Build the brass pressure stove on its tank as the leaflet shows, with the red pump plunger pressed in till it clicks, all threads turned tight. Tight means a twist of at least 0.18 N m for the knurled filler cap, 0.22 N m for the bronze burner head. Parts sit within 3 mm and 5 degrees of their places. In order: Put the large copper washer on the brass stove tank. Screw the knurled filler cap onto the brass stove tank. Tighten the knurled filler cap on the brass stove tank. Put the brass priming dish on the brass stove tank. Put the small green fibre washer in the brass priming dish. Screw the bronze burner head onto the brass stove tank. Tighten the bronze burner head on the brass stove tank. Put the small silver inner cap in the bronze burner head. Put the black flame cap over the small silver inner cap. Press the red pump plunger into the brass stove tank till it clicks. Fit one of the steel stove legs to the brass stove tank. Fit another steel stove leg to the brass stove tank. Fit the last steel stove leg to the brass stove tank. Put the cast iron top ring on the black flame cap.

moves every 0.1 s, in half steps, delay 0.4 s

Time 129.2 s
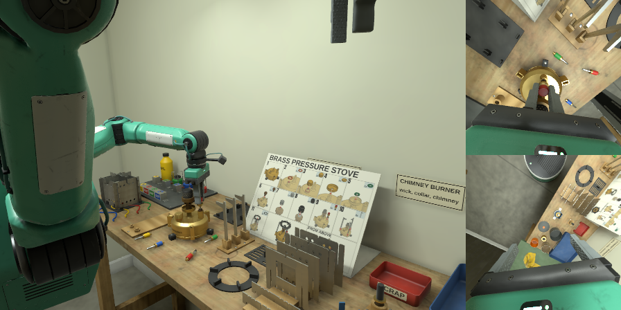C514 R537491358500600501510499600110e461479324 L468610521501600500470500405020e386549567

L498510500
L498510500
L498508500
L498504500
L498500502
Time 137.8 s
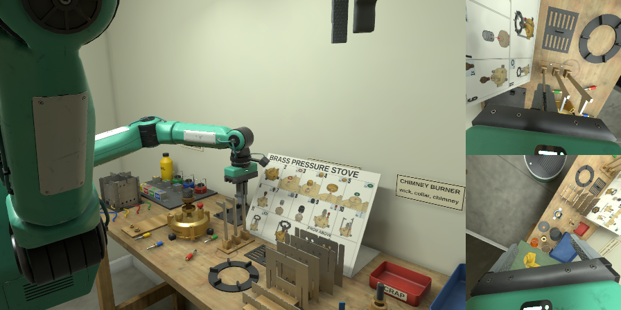C514 R537491358500600501510499600110e460479324 L506605506500600500426500432004e421548548

L453438539500444502500
L437458557502424502500
L430476561502412502500
L426486564502406502500e426482540
L426486564500406502500e423482537
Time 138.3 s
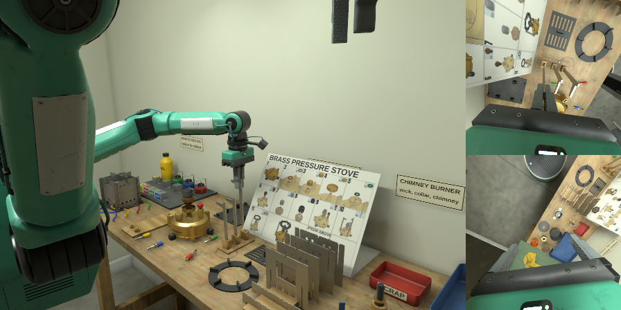C514 R537491358500600501510499600110e460479324 L502590509500600500437500422004e419542548

L426484562500406502500e422486533
L428488561500408502500e427492528
L433502558499416504500
L443518550500428502500
L463526529502456502500
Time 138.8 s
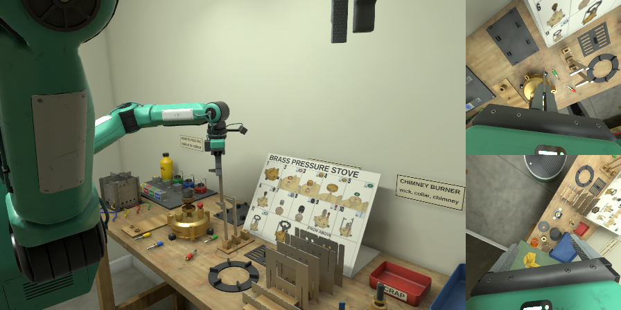C514 R537491358500600501510499600110e460478324 L485585525499600500513500401004e400536559

L483524511502482502500
L496516499500496500500
L500508498
L498500500
L496498501500500500500
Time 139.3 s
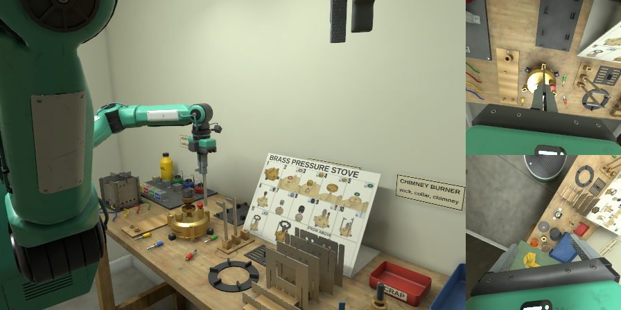C514 R537491358500600501510499600110e461478324 L471588537498600499567501426004e383536565

hold
L498498500
hold
hold
hold
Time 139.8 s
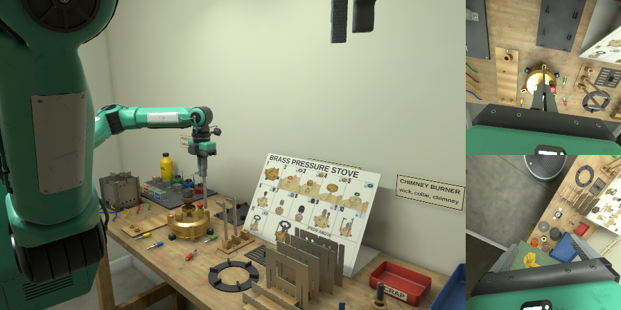C514 R537491358500600501510499600110e460478324 L471590537498600499568501426004e382538566

hold
L498498500
hold
L498498498
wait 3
L498500500
L498504500
L498506500
L496508499
L496508499502498498500
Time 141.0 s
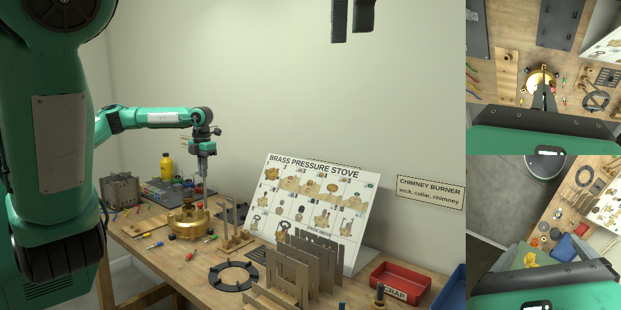C514 R537491358500600501510499600110e460478324 L471590537498600499568501426004e383538566

L496510499
L498508500
L498510500
L498510500
L496510499
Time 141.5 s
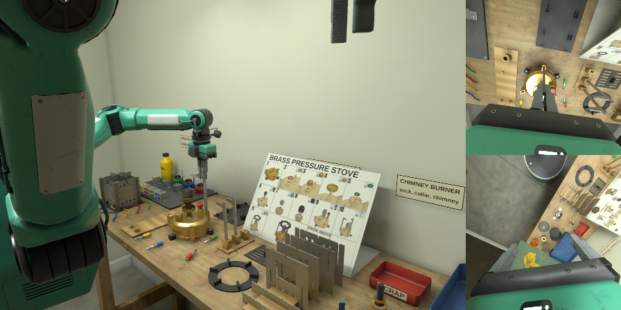C514 R537491358500600501510499600110e460478324 L471592537498600500568501427004e383538566

L496508499
L498508500
L498508500
L498508500
L498508500
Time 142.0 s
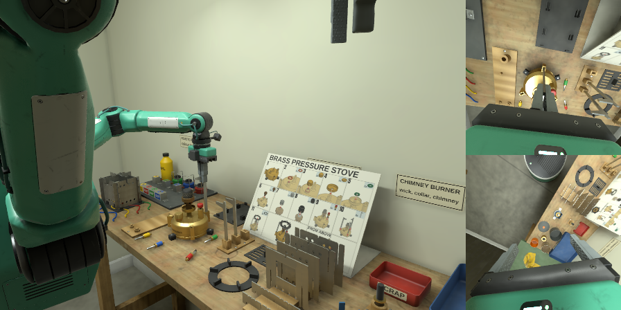C514 R537491358500600501510499600110e460478324 L471595537498600500568501427004e383540566

L498508500
L498510500
L498510500
L496508499
L496506499
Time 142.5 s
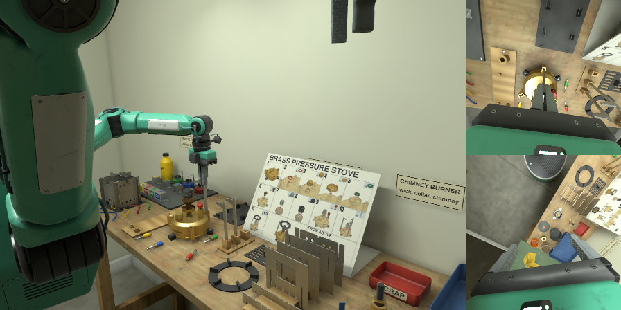C514 R537491358500600501510499600110e460478324 L471598537498600500568501427004e383541566

L498504500
hold
L498500500
hold
hold
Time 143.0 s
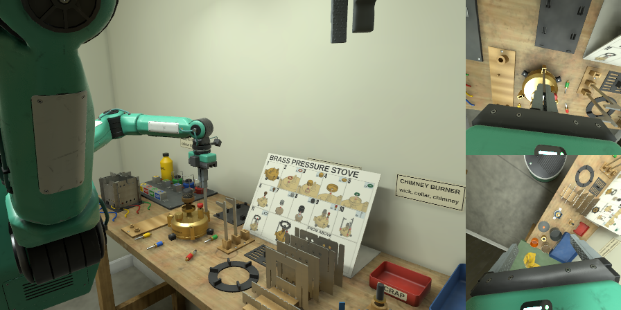C514 R537491358500600501510499600110e460478324 L471601537498600500568501427004e383542567

L498500502498500500516
hold
L498500500
hold
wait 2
L498484500
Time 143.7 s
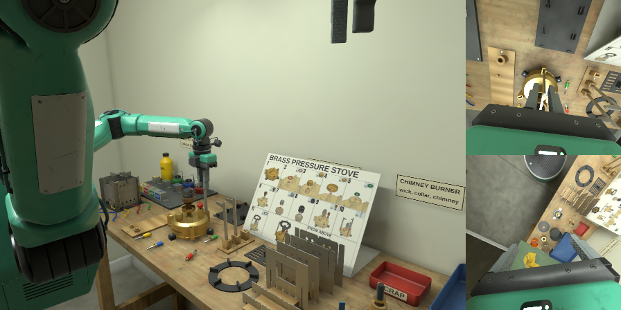C514 R537491358500600501510499600110e460478324 L471601537498600499568501427020e383543567

L498470500
L498448500e499472494
L499434494500496500500
L513432474502472500500
L530446453502446500500
L547468432500424500500
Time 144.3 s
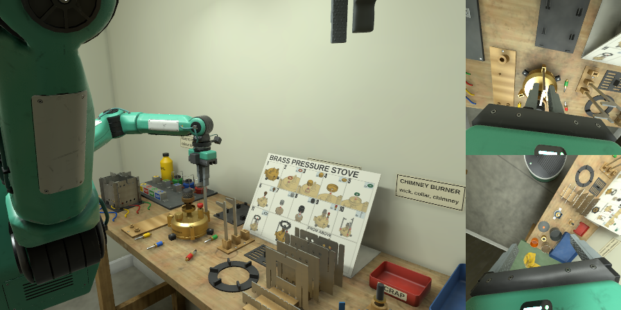C514 R537491358500600501510499600110e460478324 L471597537498600499568501427020e383541566

L553488423500412500500
L553500419500408500500
L554500417500406500503e573468454
L552500417500404500500
L551502421502406500500
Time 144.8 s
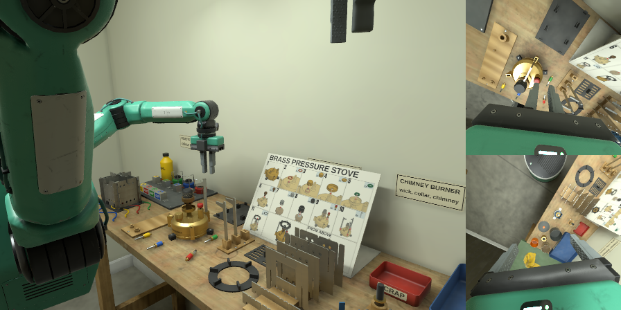C514 R537491358500600501510499600110e460478324 L479584526499600499592501462020e390532562

L547516430502416500500
L539528441500430500500
L522532464500456498500
L507526487500482498500
L498516500
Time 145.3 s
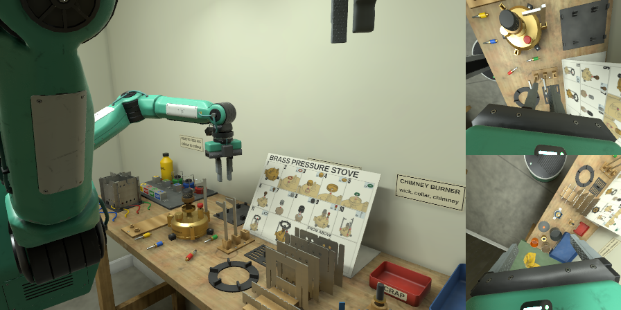C514 R537491358500600501510499600110e460478324 L493585505499600500590500544023e409524549

L496508501498500500500
hold
L498500500500500500500
hold
hold
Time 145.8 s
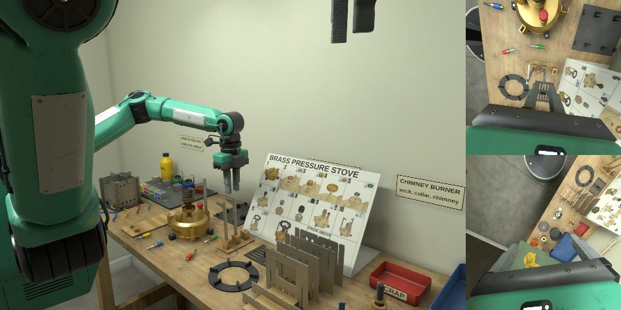C514 R537491358500600501510499600110e460478324 L498592498500600501575499566023e417525544

hold
hold
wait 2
L496498501
hold
hold
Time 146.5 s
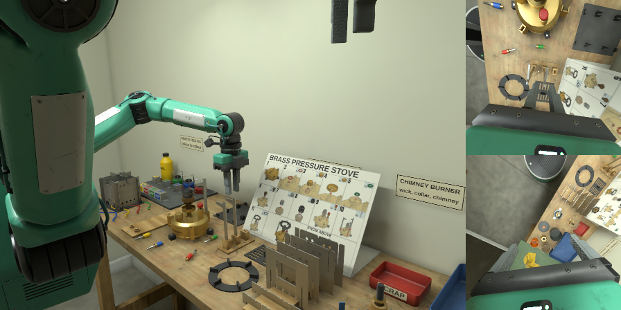C514 R537491358500600501510499600110e460478324 L498592498500600500575500567023e417525544

L498498502
hold
L498504502500498500500
L499516504
L501526506498498500500
L501532506
L499534504500498498500
L498536500
L496532499
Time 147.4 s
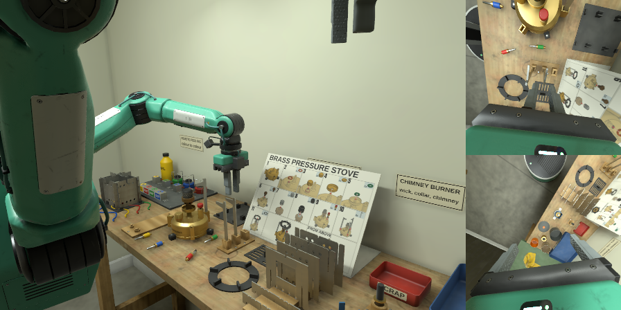C514 R537491358500600501510499600110e460478324 L498594499500600500574500567023e417526544

L496528499
L498518500
L498508502
hold
hold
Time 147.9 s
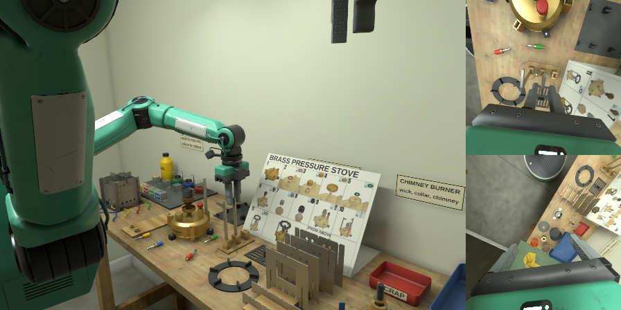C514 R537491358500600501510499600110e460478324 L499603499500600500573499568023e418530545

L498498500500500500477
hold
hold
hold
hold
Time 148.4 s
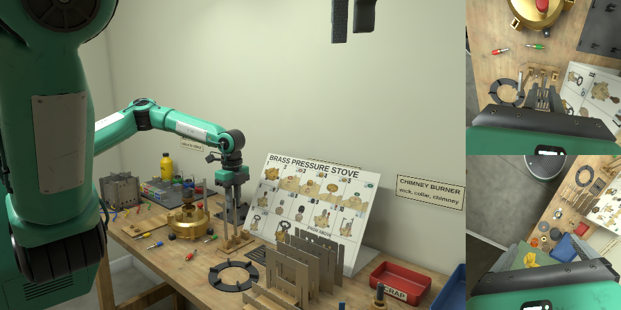C514 R537491358500600501510499600110e460478324 L499606499500600500573499568023e419531545

hold
L496484501
L496468501
L498446502
L496432501
L493422503500506500500
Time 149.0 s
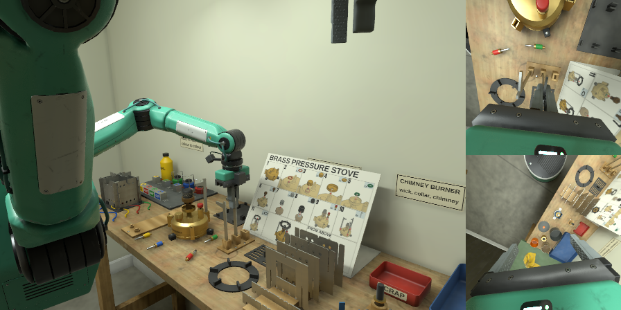C514 R537491358500600501510499600110e460478324 L499606499500600500573500568004e419531545

L489418504500512500500
L480416510500522500500
L471414514500532500500
L457414522500550498500
L445418528500566498500
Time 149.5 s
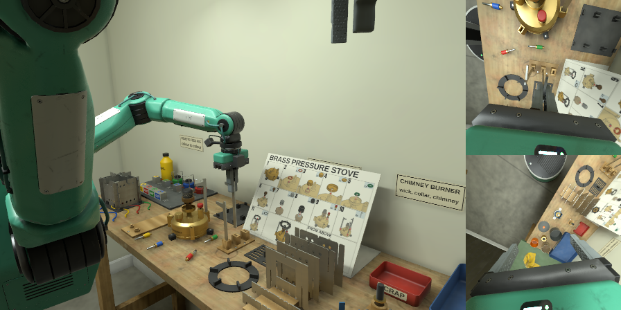C514 R537491358500600501510499600110e460478324 L498590500500600500575500566004e416525544

L434428533500580500500e443490529
L427440538500590500500e440498533
L425452538500592500500
L425462540500594500500
L425468540500594500500
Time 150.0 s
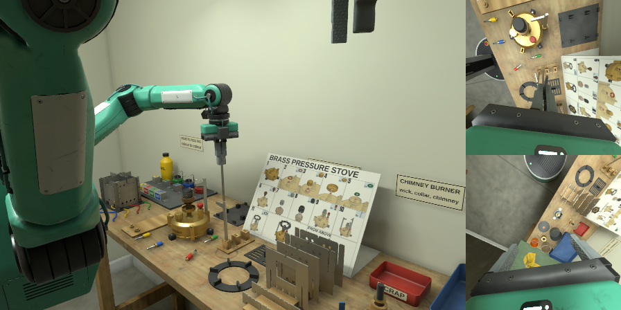C514 R537491358500600501510499600110e460478324 L488568505501600500596499528004e406519548

L425472540502594500500
L425478538502594498500
L425486536500594498500e432514525
L425502538500596500500e424510521
L425518538502594500500e428526524
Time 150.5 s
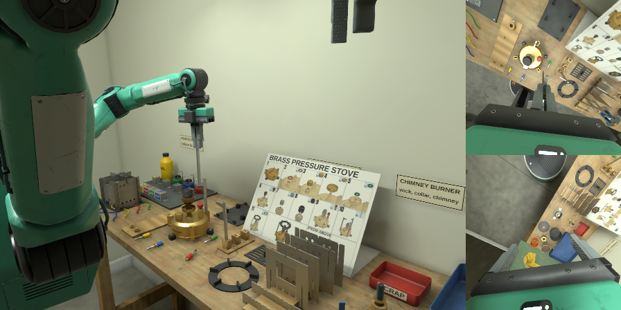C514 R537491358500600501510499600110e460478324 L469557515500600500585500447004e390521557

L432540533500586500500e438548526
L441558529500574500500e440554524
L457570522500556500500
L469572514500540500500
L478572508500526500500
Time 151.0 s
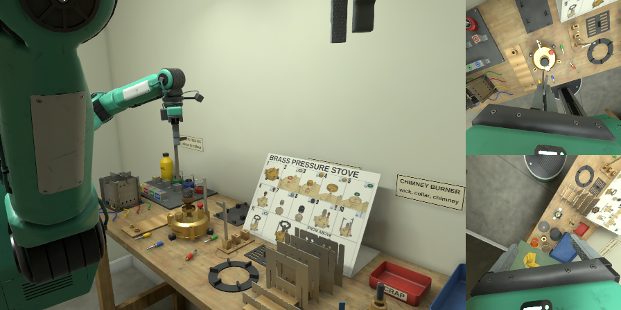C514 R537491358500600501510499600110e461478324 L450558525501600501515501401004e371527565

L485570505500516500500
L491566502500510500500
L493560503500506500500
L496546501
L498530500
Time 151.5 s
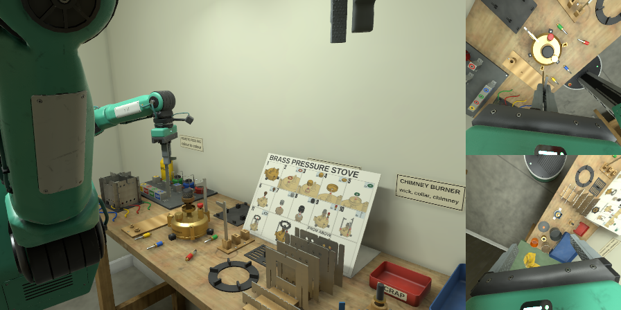C514 R537491358500600501510499600110e461478324 L441577530500600500475500403004e359540569

L498516498
hold
L498500500
L498500500e498494500
hold
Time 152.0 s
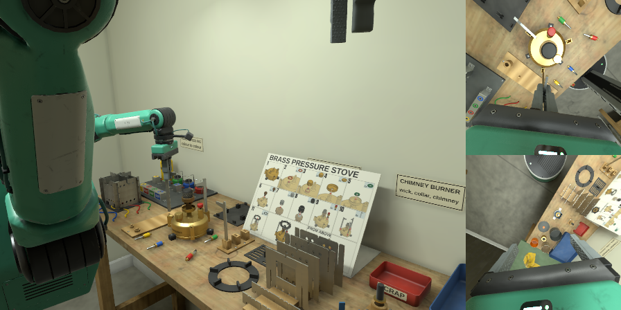C514 R537491358500600501510499600110e461478324 L440590530500600500471500404004e357547571

hold
hold
hold
hold
L498498498
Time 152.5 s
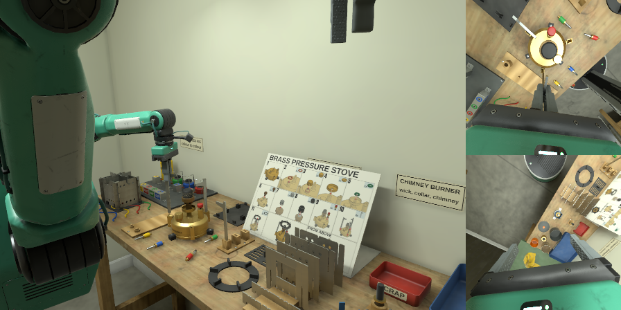C514 R537491358500600501510499600110e461479324 L440590530500600500471500404004e356546571

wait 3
L498500498
L500504498500502498500
L500508500
L498508502502502498500
L498508500
L498508500
L498510500
L498510500
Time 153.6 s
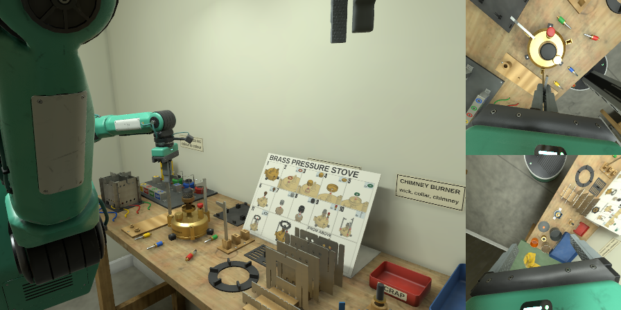C514 R537491358500600501510499600110e461479324 L440592530501600500470501405004e356547571

L498510500
L498508500
L498508500
L498510500
L498510500
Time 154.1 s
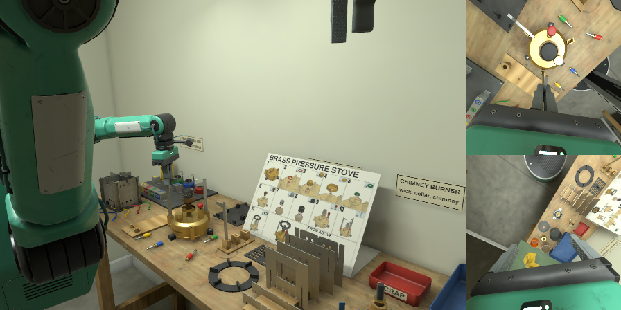C514 R537491358500600501510499600110e461479324 L440595530501600501470501405004e356548571

L498508500
L498508500
L498510498
L498510498
L498508500
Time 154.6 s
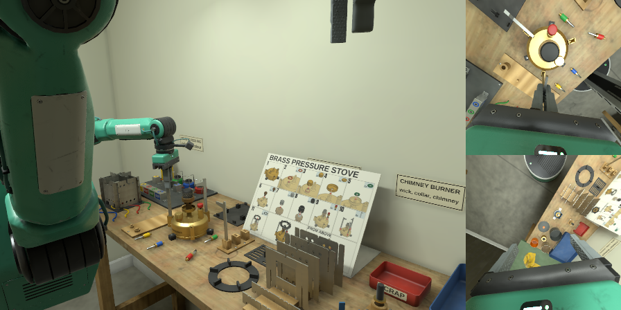C514 R537491358500600501510499600110e461479324 L441597530501600501470501405004e356549571

L498508500
L498508500
L498506500
hold
hold
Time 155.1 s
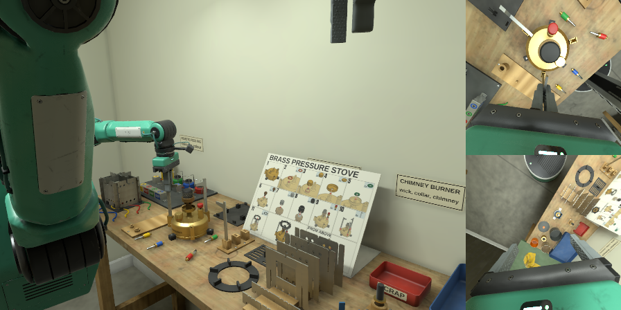C514 R537491358500600501510499600110e461479324 L441600530501600501470501405004e356550571

hold
L498498500
hold
hold
hold
L498498500500500500516
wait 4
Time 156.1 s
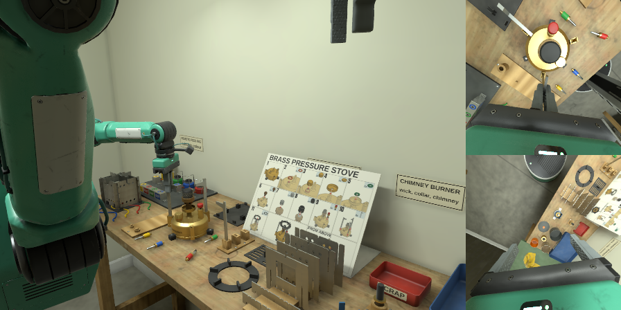C514 R537491358500600501510499600110e461479324 L440601530501600501470501405004e356551571

hold
hold
L498490500
L498476498
L496456497
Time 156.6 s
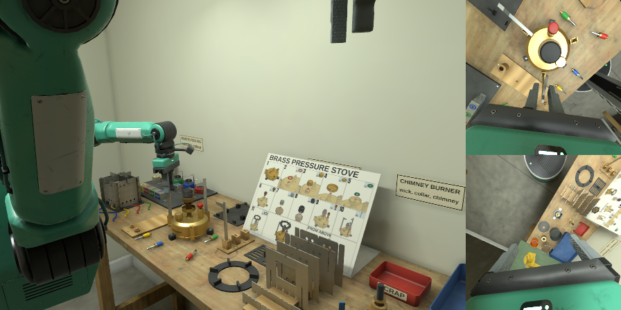C514 R537491358500600501510499600110e461479324 L441601530501600501470501405020e356551571

L499442496
L513434488500504500500
L532438474500510500500
L559460453500520500500e582468490
L583482435500526500500e610472484
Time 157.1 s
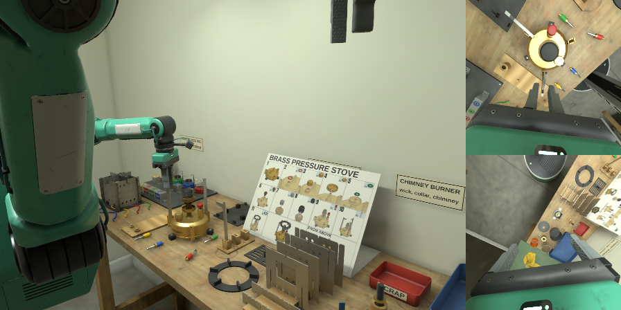C514 R537491358500600501510499600110e461479324 L440595530501600501470501405020e356549571

L593498425500528500500e623482476
L593500423500530500500e621486470
L591500425500530500500
L591500427498528500500
L591500427498528500500
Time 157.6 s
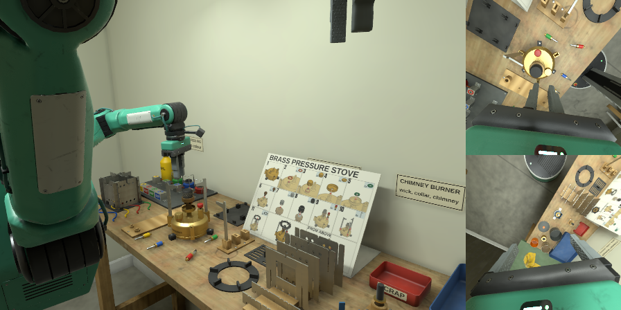C514 R537491358501600500510499600110e461478324 L455584519501600501456501410020e372542569

L588502430500528500503
L573518442500524498500
L554532458500518498500
L527532479
L507524493
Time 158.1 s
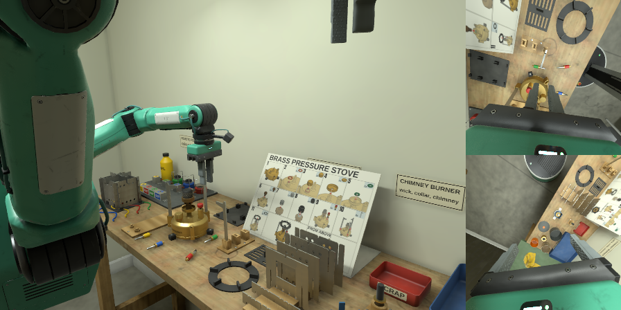C514 R537491358500600501510499600110e460478324 L480585499500600500433500425021e404539558

L498514502498500498500
L496506501
hold
L498500500500500500500
hold
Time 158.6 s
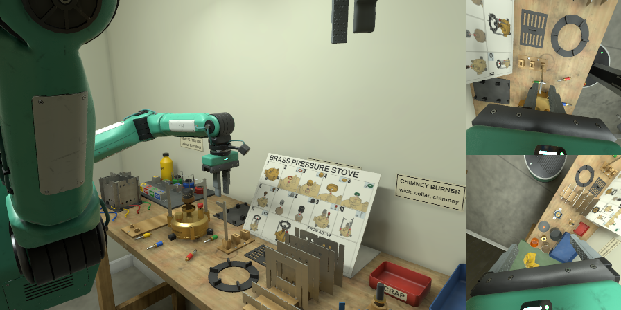C514 R537491358500600501510499600110e460478324 L490592491500600500426500433023e417543550

hold
hold
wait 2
L496498501
hold
hold
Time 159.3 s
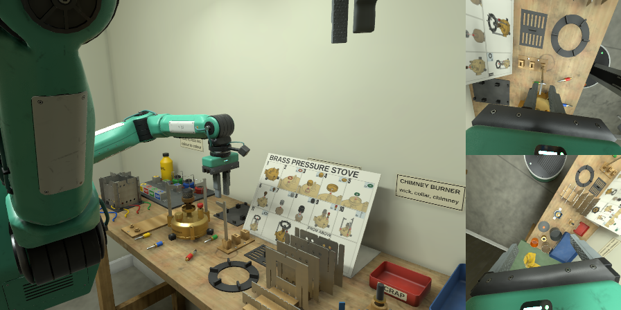C514 R537491358500600501510499600110e460478324 L490592491500600500426500433023e417543550

L496498501
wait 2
L500508502
L501520504500498500500e505502497
L501530504e504508499
L500532502
L496534501500500500500
L496532501
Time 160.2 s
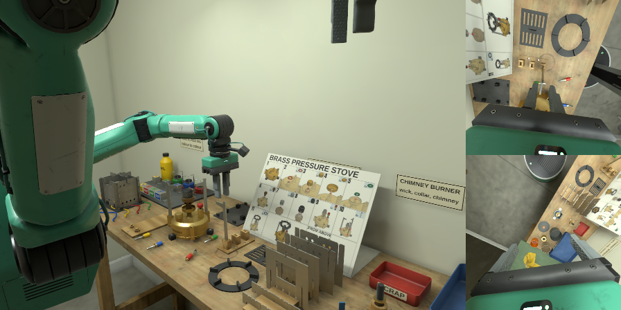C514 R537491358500600501510499600110e460478324 L490594492500600500426500433023e417544551

L498528502
L498524500
L498514500
hold
hold
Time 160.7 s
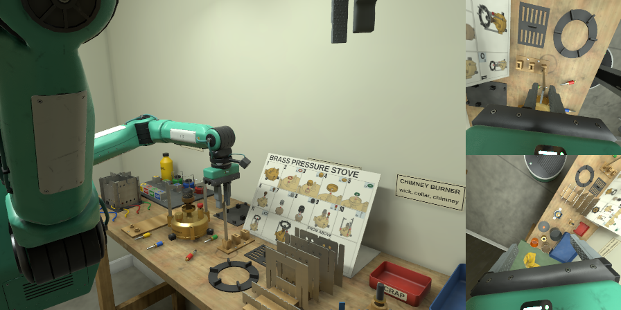C514 R537491358500600501510499600110e460478324 L490603492500600500426500432023e417547551

L496496501500500500477
hold
hold
L498498500
hold
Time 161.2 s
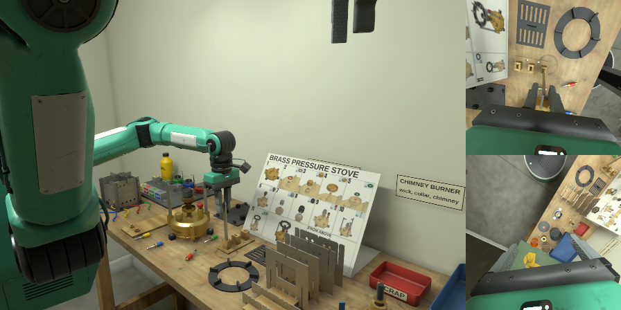C514 R537491358500600501510499600110e460478324 L490605492500600500426500432023e418549551

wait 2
L498486500
L496468499
L496446501
L489432504500504500500
L466428516500516500500
L436434532502530500500
